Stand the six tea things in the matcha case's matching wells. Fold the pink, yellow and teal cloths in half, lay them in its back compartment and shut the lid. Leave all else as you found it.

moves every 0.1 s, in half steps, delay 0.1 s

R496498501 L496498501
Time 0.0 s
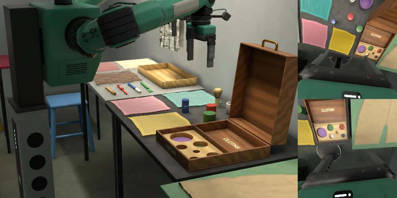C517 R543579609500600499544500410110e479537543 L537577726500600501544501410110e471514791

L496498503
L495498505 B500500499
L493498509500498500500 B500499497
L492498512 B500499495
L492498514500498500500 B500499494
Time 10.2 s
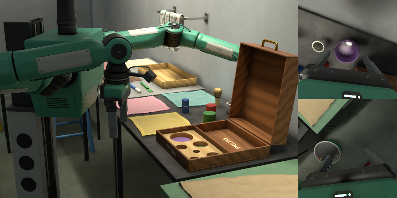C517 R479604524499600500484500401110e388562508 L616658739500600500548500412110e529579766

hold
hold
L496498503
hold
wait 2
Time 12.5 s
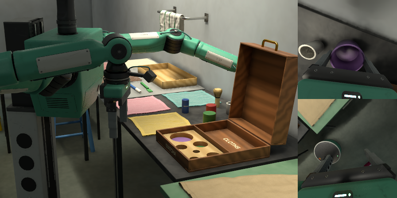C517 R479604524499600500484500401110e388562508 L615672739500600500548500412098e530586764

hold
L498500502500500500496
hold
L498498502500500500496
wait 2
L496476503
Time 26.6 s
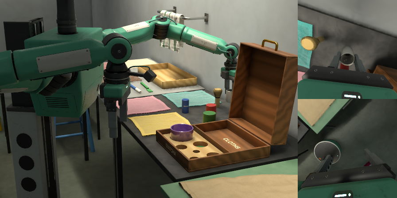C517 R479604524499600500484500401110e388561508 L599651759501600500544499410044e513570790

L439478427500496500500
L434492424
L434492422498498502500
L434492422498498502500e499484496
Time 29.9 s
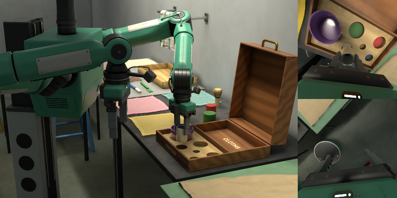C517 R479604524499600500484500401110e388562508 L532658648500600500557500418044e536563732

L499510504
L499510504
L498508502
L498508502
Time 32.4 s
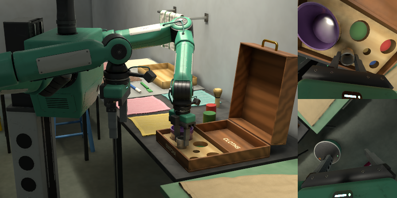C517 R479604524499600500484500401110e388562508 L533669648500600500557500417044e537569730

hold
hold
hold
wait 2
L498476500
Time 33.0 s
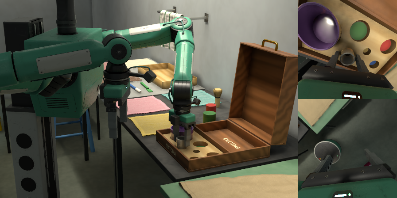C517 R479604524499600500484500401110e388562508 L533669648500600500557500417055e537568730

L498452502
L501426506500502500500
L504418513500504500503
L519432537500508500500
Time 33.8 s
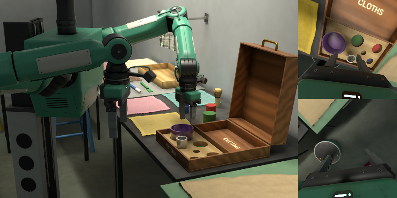C517 R479604524499600500484500401110e388562508 L541650664500600499547499412063e532559750

L545496588500516500503e478508573
L543496586500516500500e475510569
L545496586500516500500e474508563
L545496586500516500500e474508559
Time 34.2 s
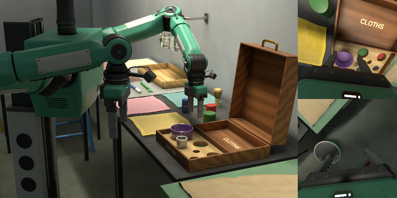C517 R479604524499600500484500401110e388562508 L551649682500600499536499407066e526560766

L545494586502516500505e473512557
L545496586502516500500e473516555
L545496586500516500504e472514551
L545498586500516498500e473512545
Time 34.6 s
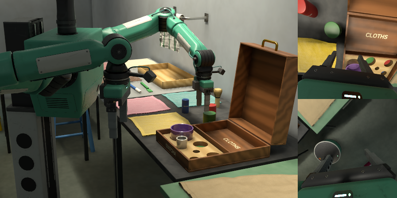C517 R479604524499600500484500401110e388562508 L561649700499600499524500403075e520563778

L545502584500514498500e476514539
L534522567502512500500e486518525
L523542549502508500500e496524513
L513544528500504500500e503522504
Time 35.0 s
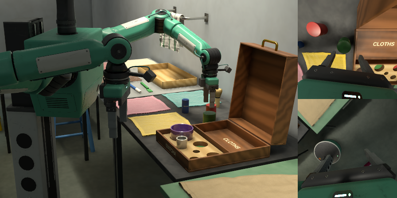C517 R479604524499600500484500401110e388562508 L569653715499600500515500401075e516567785

L506534513
L501518506
hold
L498498500
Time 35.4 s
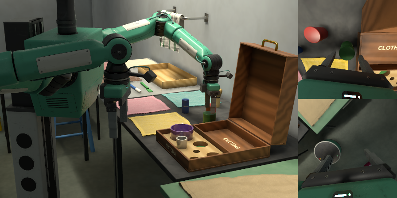C517 R479604524499600500484500401110e388562508 L570658716499600500515500401075e516569785

hold
L498500500
L498506500
L498514500500500498497
L498522502
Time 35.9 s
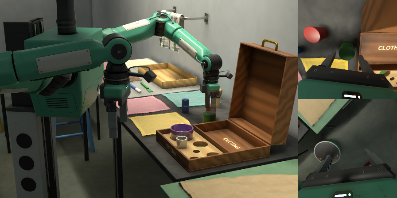C517 R479604524499600500484500401110e388562508 L570659716500600500515500401075e517569785

L498528502
L498528502502500500500
L498524502
L498518500
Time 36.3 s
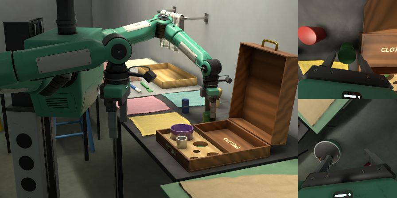C517 R479604524499600500484500401110e388562508 L570665716500600500515500401072e518572784

L498512500
L498506502500500500497
hold
L498500502500500500497
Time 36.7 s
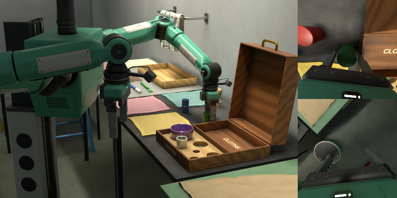C517 R479604524499600500484500401110e388562508 L570668716500600501515501401069e518573783

L498498502500500498497
L498498502500500498497
L498498500500500500497
L498498500500500500497
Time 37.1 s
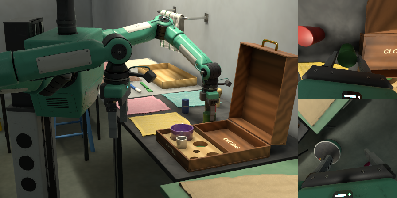C517 R479604524499600500484500401110e388562508 L570668717501600501515500401063e518573784

L500498500500500500497
L498498502500500500497
L498498502500500500497
L498498502500500500497
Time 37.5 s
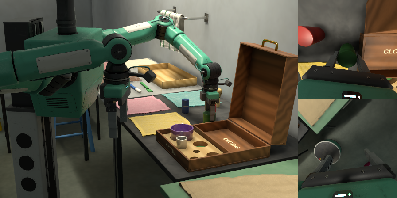C517 R479604524499600500484500401110e388562508 L570668716500600501515501401058e518573784

L498498500500500500497
L498498500
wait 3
L498476500
L498452500498500500500
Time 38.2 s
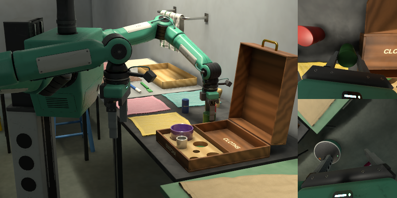C517 R479604524499600500484500401110e388562508 L570667716500600501515501401058e518572784

L498426500e487468508
L493416495e489462504
L489418473e497466494
L483434450e510472478
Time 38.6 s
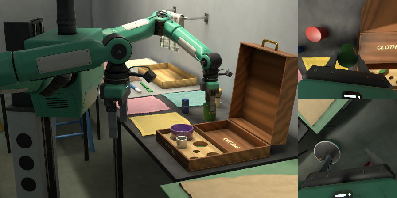C517 R479604524499600500484500401110e388562508 L569652715500600500515500401058e516565785

L479460426e525476457
L477484415e533482446
L475496411e536488439
L474496409e536492437
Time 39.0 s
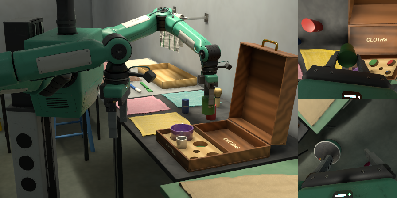C517 R479604524499600500484500401110e388562508 L565645699500600500515500401058e522561775

L474496407e535494433
L474496409e533494429
L475496411498502500500e530496428
L474496409e528494424
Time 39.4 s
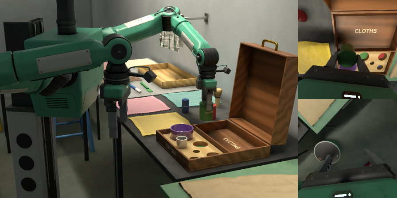C517 R479604524499600500484500401110e388562508 L560644679500600500515500401058e529559760

L477498411
L475504415
L474520431
L477536451
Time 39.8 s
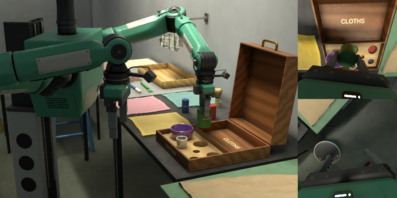C517 R479604523499600500484500401110e388562508 L555645660500600500514500401058e533560744

L483540474
L488532490
L493516497
L496504501
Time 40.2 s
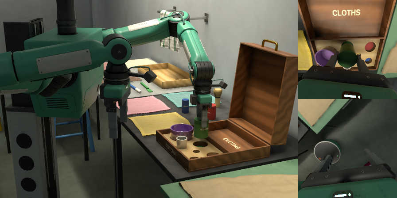C517 R479604524499600500484500401110e388562508 L552653655500600500514500401058e535564740

hold
hold
L498500502
L499504504
L501508504
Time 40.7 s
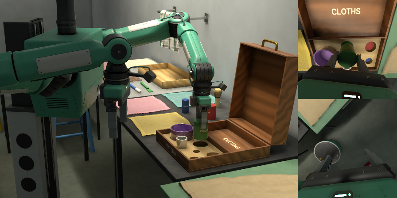C517 R479604524499600500484500401110e388562508 L552654655500600499514499401058e535564740

L501508504e502502489
L500508502
L500508502
L499510504
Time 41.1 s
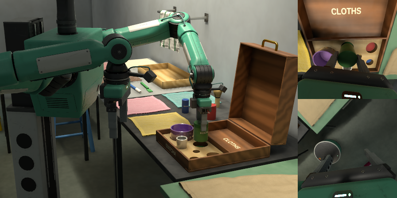C517 R479604523499600500484500401110e388562508 L552656655500600499514499401058e536565739

L499510504
L498510502
L500510502
L498510502
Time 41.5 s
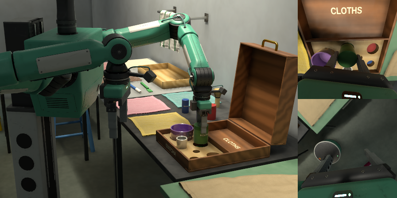C517 R479604524499600500484500401110e388562508 L553659655500600499514499401058e536566739

L498508502
L498508502
L498508502
L498510502
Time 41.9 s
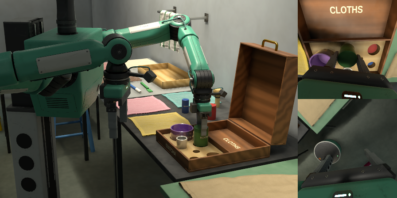C517 R479604524499600500484500401110e388562508 L553661655500600499514499401058e536567739

L498510500
L498508500
L498508502
L498510502
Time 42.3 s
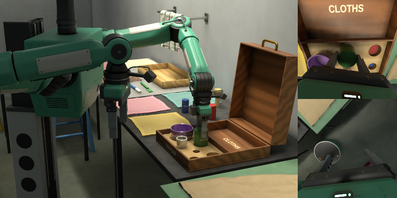C517 R479604524499600500484500401110e388562508 L553663655500600499514499401058e536569738

L498510502
L498510502
L498508502
L498498502
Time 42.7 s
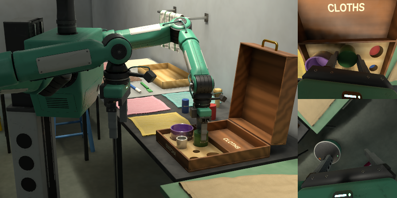C517 R479604524499600500484500401110e388562508 L553666655500600499514499401058e537570738

hold
hold
hold
hold
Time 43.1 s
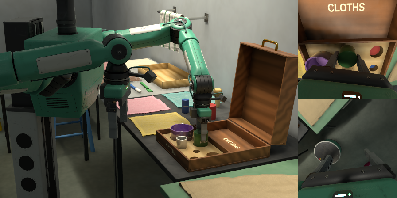C517 R479604524499600500484500401110e388562508 L553666655500600500514500401058e537570738

hold
L498498502500500500511
hold
hold
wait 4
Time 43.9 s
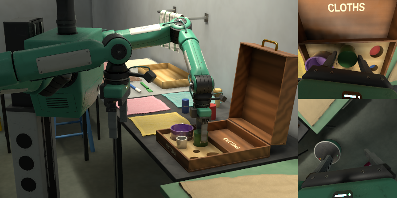C517 R479604524499600500484500401110e388562508 L553666655500600500514500401069e537570738

hold
L498474500
L498448502
L500426514500498500500
L503420530500496500500
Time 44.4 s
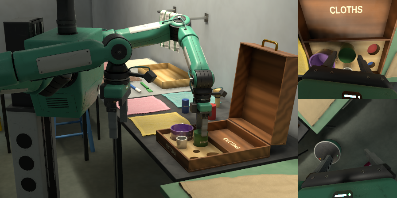C517 R479604523499600500484500401110e388562508 L553657656500600500515500401069e535565741

L510436559500494500500
L515464587500494500503e476480575
L518486603500494500500e473492582
L518494603500494500500e470498584
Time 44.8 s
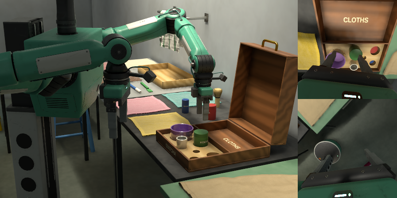C517 R479604524499600500484500401110e388562508 L556647672500600499519499402072e530560756

L518496603500492500500e467502581
L517496601500492500500e466502573
L518496603500492500500
L518496604502492500500
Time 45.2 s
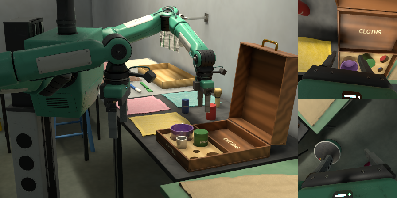C517 R479604523499600500484500401110e388562508 L560647693500600499524499403072e522561773

L518494604502492500500
L517496601500494500503
L517496601500492500500e455506558
L518496603502492500500
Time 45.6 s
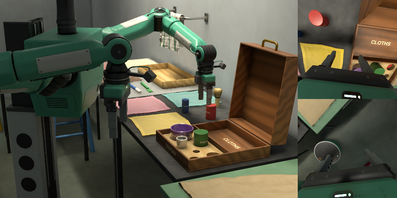C517 R479604524499600500484500401110e388562508 L564646715500600499530499405075e512563788

L519496600502494500500
L521500600500494502500
L531504596
L538514591500496500500e481512519
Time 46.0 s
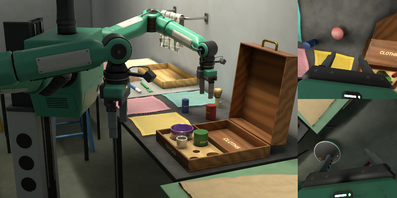C517 R479604524499600500484500401110e388562508 L569646736499600499534500406075e504567798

L536540571
L529564550
L515578526
L506578509e515540493
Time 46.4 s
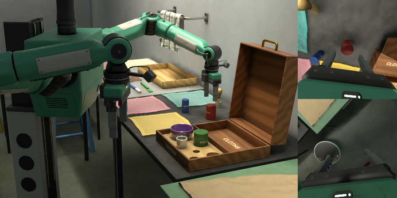C517 R479604524499600500484500401110e388562508 L575659747499600499535500406075e504572799

L500562500e513536494
L498542500e509522494
L498518500e507510495
L498504498e504504497
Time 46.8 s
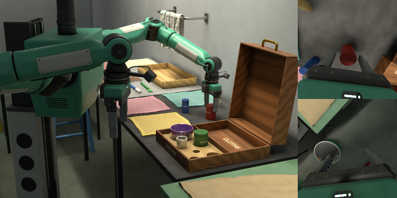C517 R479604524499600500484500401110e388562508 L575668747499600500535500406075e506577798

Le504502497
hold
hold
L498498502500500500497
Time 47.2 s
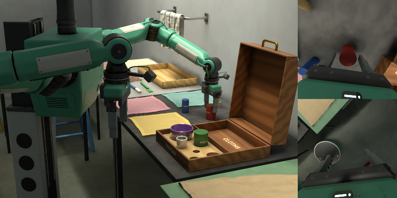C517 R479604524499600500484500401110e388562508 L575669747500600500535500406075e506577798

hold
L498498500500500500497
hold
L498498500500500498497
